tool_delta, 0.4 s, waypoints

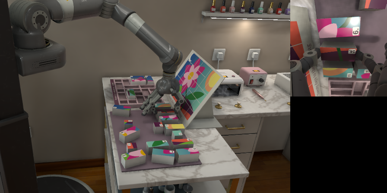R 142 662 1200, 0 100 0, -99 1 -17, 80, tips 0 -54 176, 30 111 167, 0 49 178, -30 111 168. Base. Camera 717, 3 44 90, 100 -6 0

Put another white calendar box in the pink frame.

R499500453500500497485t500508500i500487507m500489499r500495503
